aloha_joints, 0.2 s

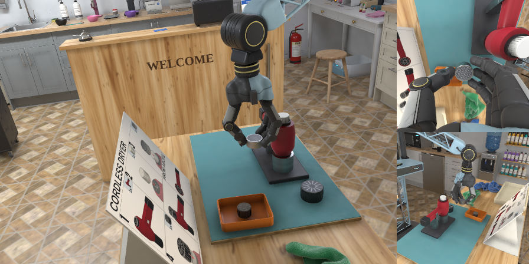R joints 35 54 57 89 -48 68 -154, 789 -9 182, -5 -1 -100, -99 -12 5, 38, tips 0 -29 176, 30 24 177, 0 33 179, -30 24 177. Torso joints 574. Camera 861 810 634, 8 -88 -46, -99 -3 -10
[0.617, 0.944, 1.001, 1.545, -0.834, 1.178, -2.696, 0.25, 0.000, -0.029, 0.176, 0.030, 0.024, 0.177, 0.000, 0.033, 0.179, -0.030, 0.024, 0.177, 0.574]

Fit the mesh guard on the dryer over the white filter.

[0.707, 0.848, 1.028, 1.616, -0.756, 1.189, -2.632, 0.15, 0.000, -0.021, 0.174, 0.030, 0.023, 0.177, 0.000, 0.020, 0.176, -0.030, 0.023, 0.177, 0.574]
